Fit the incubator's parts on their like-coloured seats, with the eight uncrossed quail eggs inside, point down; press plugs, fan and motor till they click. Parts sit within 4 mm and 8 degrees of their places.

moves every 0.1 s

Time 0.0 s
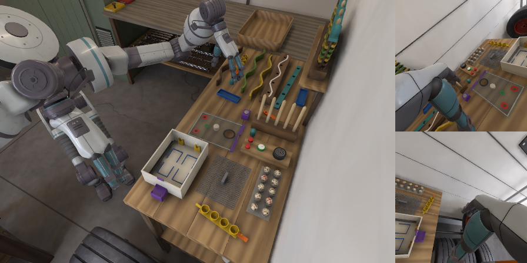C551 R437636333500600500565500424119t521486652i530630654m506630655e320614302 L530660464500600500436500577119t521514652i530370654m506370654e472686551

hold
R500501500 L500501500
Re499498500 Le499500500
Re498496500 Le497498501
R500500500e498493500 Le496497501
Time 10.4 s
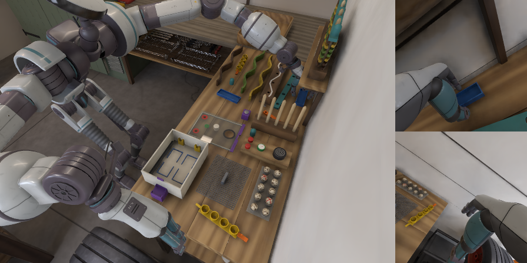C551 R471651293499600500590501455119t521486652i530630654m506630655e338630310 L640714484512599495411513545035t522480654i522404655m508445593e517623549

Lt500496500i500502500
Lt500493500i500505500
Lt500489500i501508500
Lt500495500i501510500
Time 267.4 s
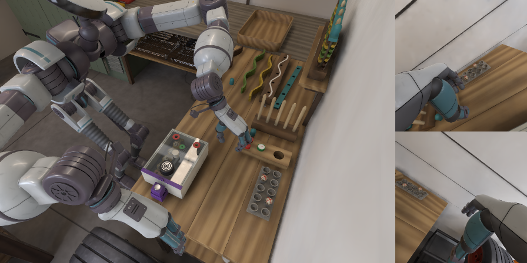C551 R471651293499600500590501455119t521486652i530630654m506630655e338629310 L533684383501600501411501547049t522476653i534408654m509407654e518612509

L556508520e504510524
L556510520
L554511519
L549515518
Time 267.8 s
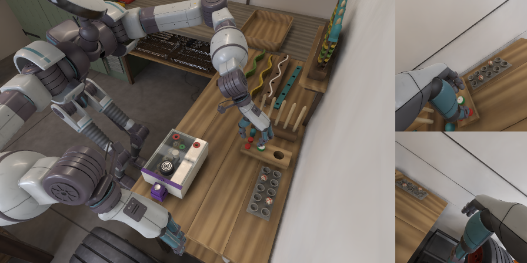C551 R471651293499600500590501455119t521486652i530630654m506630655e338629310 L554688390501600501411501547049t522477653i534408654m509407654e519617518

L543518515e502512510
L530518511
L517515506
L507510502
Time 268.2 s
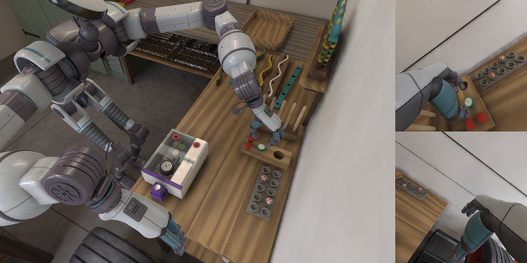C551 R471651293499600500590501455119t521486652i530630654m506630655e338629310 L567695395501600501411501547049t522477653i534408654m509407654e520622520

L503506501
L500503500
hold
hold
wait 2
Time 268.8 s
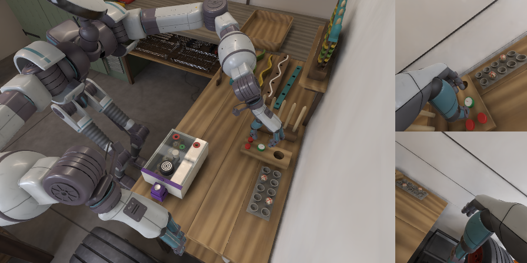C551 R471651293499600500590501455119t521486652i530630654m506630655e338629310 L568696395502600501411501546049t522477653i534408654m509407654e520623520

L500508499
L500516499500500501500
L500523499
L500522499e501509496
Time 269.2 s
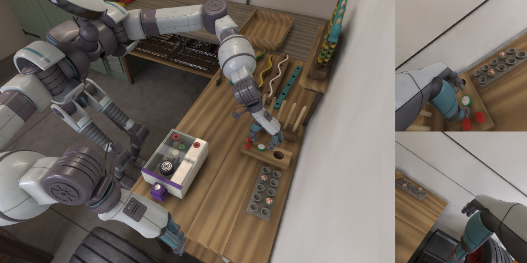C551 R471651293499600500590501455119t521486652i530630654m506630655e338629310 L568702395501600501411500546049t522477653i534408654m509407654e521626520

L500519500e500505498
L500513500
L500506500
hold
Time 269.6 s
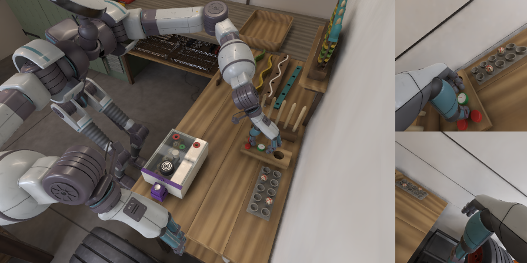C551 R471651293499600500590501455119t521486652i530630654m506630655e338628310 L568707395501600501411500547049t522477653i534408654m509407654e521628519

hold
Lt500499500i500501500m500501500
Lt500496500i500504500m500505500
Lt500492500i500508500m500508500
Lt500490500i500510500m500510500
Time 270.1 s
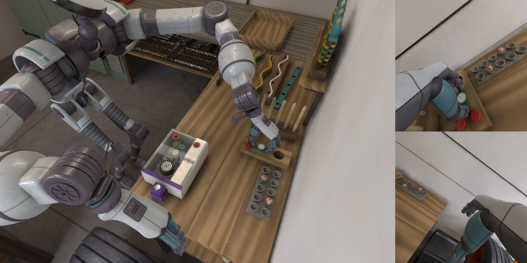C551 R471651293499600500590501455119t521486652i530630654m506630655e338628310 L568707395501600501411500546041t522473653i534412654m509412654e521628519

Lt500490500i500511500m500511500
Lt500491500i500504500m500504500
Lt499503500
Lt500498499i499501499m500501499
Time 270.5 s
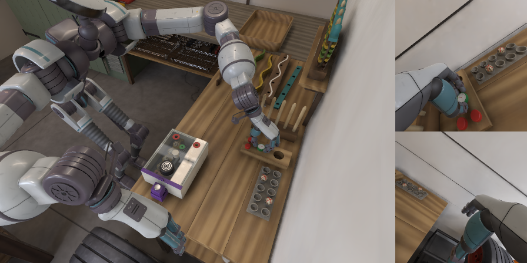C551 R471651293499600500590501455119t521486652i530630654m506630655e338628310 L568707395501600501411500546027t522466653i534419655m509419655e521628519

Lt500493498i499505499m500505498
Lt501487497i499506499m500506498
L500498500
L500488500t501488497i499506498m500506498
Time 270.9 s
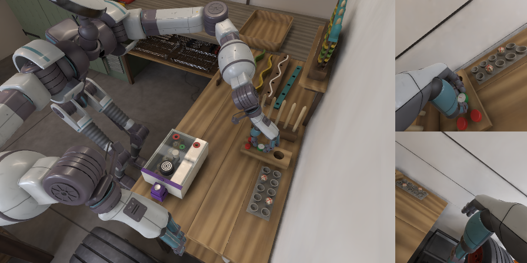C551 R471651293499600500590501455119t521486652i530630654m506630655e338628310 L568707395501600501411500546025t522465653i533420654m509420654e521628519

L500477500t501488497i499507498m500507498
L500474499
L500478500
L500486500
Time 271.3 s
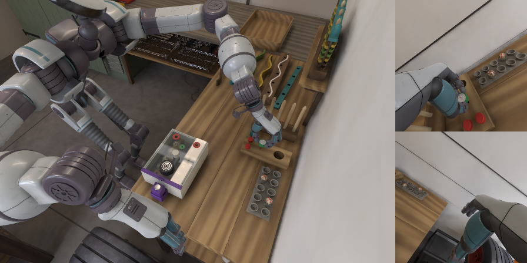C551 R471651293499600500590501455119t521486652i530630654m506630655e338628310 L568698395501600501411500546025t522466653i533421654m509421654e520625520

L500492500e499492501
hold
hold
hold
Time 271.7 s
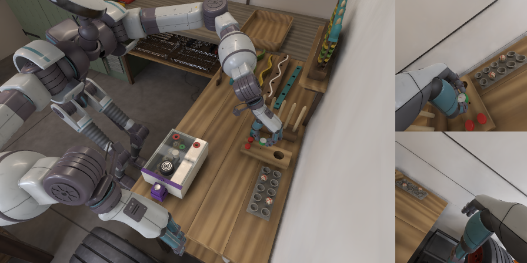C551 R471651293499600500590501455119t521486652i530630654m506630655e338628310 L568696395501600501411500546025t522466653i533421654m509421654e520623520

hold
hold
L490496494
L479490488500501500500
L464485485500502500500
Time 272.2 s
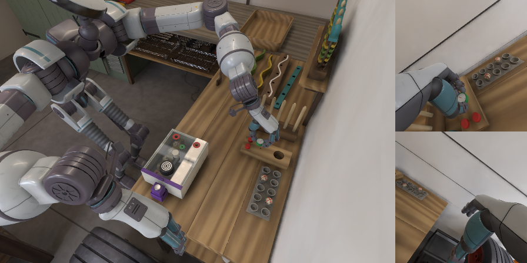C551 R472651293499600500590501455119t521486652i530630654m506630655e338628310 L562694392501600501412500547025t522466653i533421654m509421654e520622519

Re500501500 L454484488500503500500e498486497
L446483491500504500500e497483499
Re501502500 L445483494501504500500e497483499
L444485497501504501500e497486499
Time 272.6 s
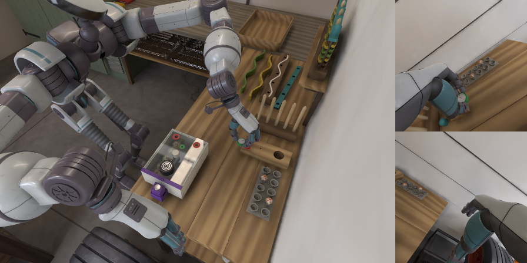C551 R471651293499600500590501455119t521486652i530630654m506630655e338630310 L540687389501600501414501552025t522466653i533421654m509421654e519616518

L444483497500505501500e497485499
L443487499501505501500e498490497
L444485498501505501500e497488493
L443487499501505501500e496486491
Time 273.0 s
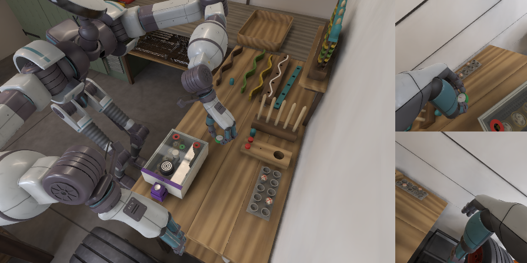C551 R471651293499600500590501455119t521486652i530630654m506630655e338629310 L517681388501600501418500557025t522466653i533421654m509421654e518611517

L443489499501505501500e496487490
L443490499500505501500e496489488
L443494500501505501500e496490485
L447498500501505501500e496492483
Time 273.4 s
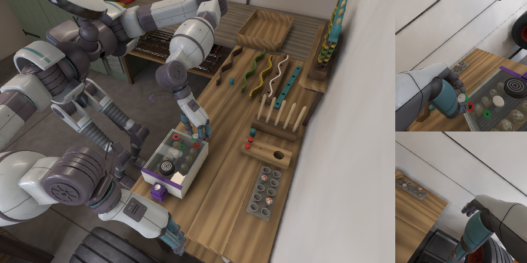C551 R471651293499600500590501455119t521486652i530630654m506630655e338629310 L493678388501600501422500563025t522466653i533421654m509421654e516606512

L454504499501505501500e497497482
L468510499500504501500e499502487
L482512499500503501500
L494511500
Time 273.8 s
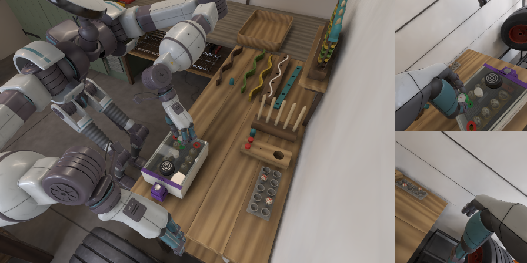C551 R471651293499600500590501455119t521486652i530630654m506630655e338629310 L482682388501600502426499567025t522466653i533421654m509421654e516606507

L499507500
L500503500
hold
hold
hold
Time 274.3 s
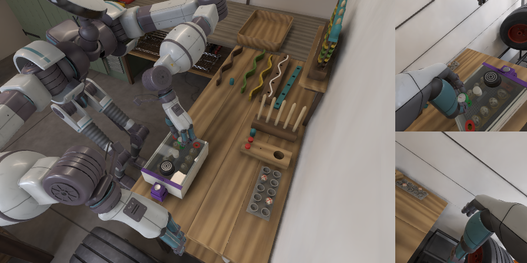C551 R471651293499600500590501455119t521486652i530630654m506630655e338629310 L481683388500600502426499567025t522466653i533421654m509421654e516607506

hold
L500504500
L500507500
L500509500
L500509500500501500500
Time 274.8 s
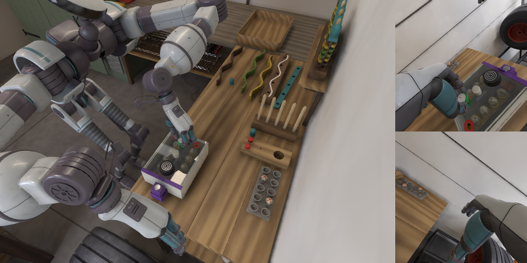C551 R471651293499600500590501455119t521486652i530630654m506630655e338629310 L482685388500600502426499567025t522466653i533421654m509421654e516608506

L500509500
L500509500
L500509500t502487497i500505499
L500510500e500502498
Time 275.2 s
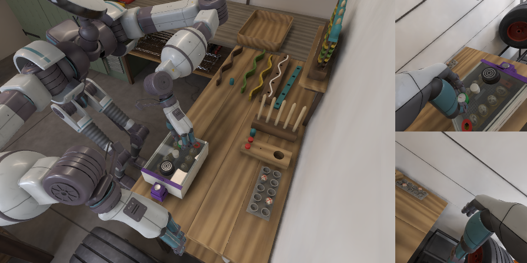C551 R471651293499600500590501455119t521486652i530630654m506630655e338629310 L482689388500600502426499568025t522466653i533421654m509421654e517611506

L500510500
L500509500
L500507500
L500505500
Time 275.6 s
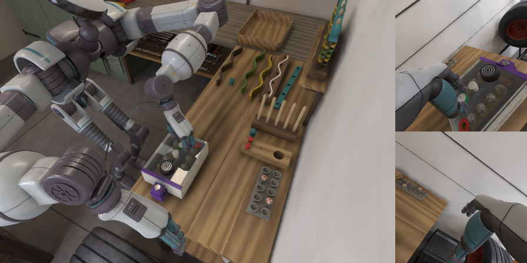C551 R471651293499600500590501455119t521486652i530630654m506630655e338629310 L482693388500600502426499568025t522465653i534420654m509421654e517612505

hold
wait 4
Lt500494499i499503499m500503499
Lt499500500i500501500m500501500
Lt500501500i500499500m500499500
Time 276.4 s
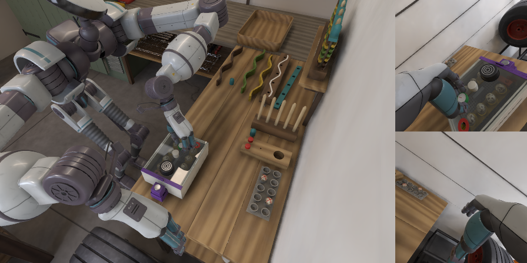C551 R471651293499600500590501455119t521486652i530630654m506630655e338629310 L482693388500600502426499568026t522467653i534420655m509420654e517613505

hold
Lt500501500i500499500m500499500
Li500498500m500498500
Lt500505500i500494500m500494500
Lt500507500i500493500m500492500
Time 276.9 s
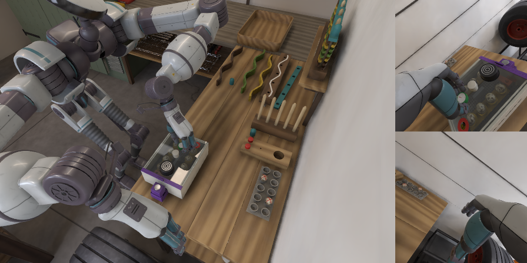C551 R471651293499600500590501455119t521486652i530630654m506630655e338629310 L482694388500600502426499568031t522469653i534417655m509417654e517613505

Lt500505500m500495500
Lt500501500
Li499498500
Li499500500
hold
Lt499500500
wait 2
L502491501
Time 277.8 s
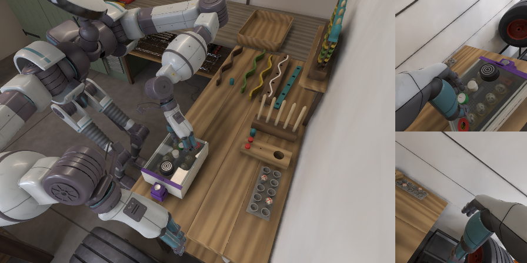C551 R471651293499600500590501455119t521486652i530630654m506630655e338629310 L482694388500600502426499568040t521473653i533412655m509412654e517613505

L506483501t500499500i500501500m500501500
L518481501500500499500t500497500
L531487502t500499500e501494518
L544491504t500497500i500502500m500502500e502496525
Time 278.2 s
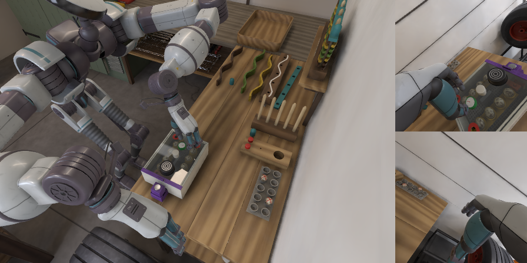C551 R471651293499600500590501455119t521486652i530630654m506630655e338629310 L488687388501600502426500568038t521471653i533413654m509413654e517610509

L551494506499500499500t500501500i501500500m500501500e503501529
L554497508m500499500e503506528
L553499508499500499500t500501500i500499500m500499500e503507527
L553500507498500499500e502508523
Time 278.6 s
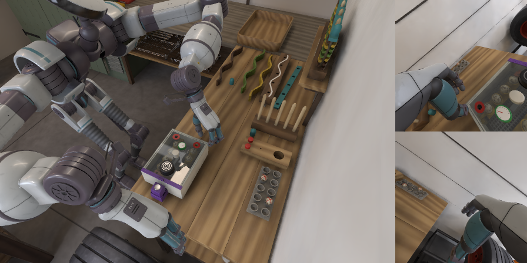C551 R471651293499600500590501455119t521486652i530630654m506630655e338629310 L510685391502600501426501568038t521471653i534413655m509413654e518612520

L553501507e501506519
L553504508e501507517
L553504508499500499500e501508514
L553507508499500498500e502512513
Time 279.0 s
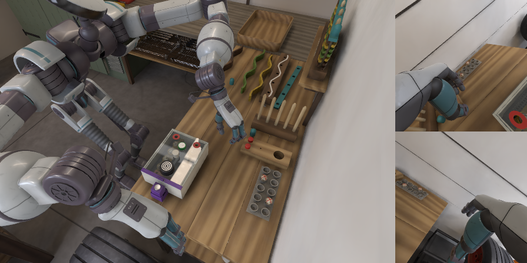C551 R471651293499600500590501455119t521486652i530630654m506630655e338629310 L529686393502600500427502568038t521471653i533413655m509413654e519614527

L551510508498500498500e502514511
L544514507e502513506
L535520507e502515505
L522515503499500499500e501508503
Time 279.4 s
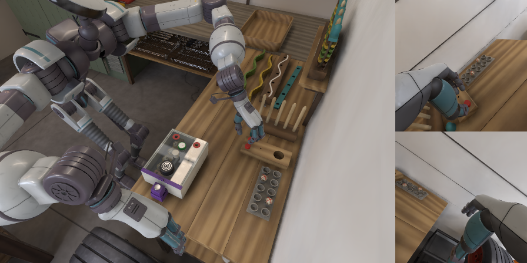C551 R471651293499600500590501455119t521486652i530630654m506630655e338628310 L549691397504600499427504568038t521471653i533413655m509413654e519619530

L510516502499500499500
L503508500
L501506500
L500502500
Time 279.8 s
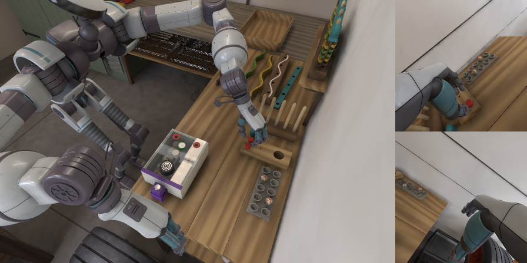C551 R471651293499600500590501455119t521486652i530630654m506630655e338629310 L553696397505600497427505568038t521471653i533413655m509413654e520622531

hold
hold
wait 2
L500508500
L500517499
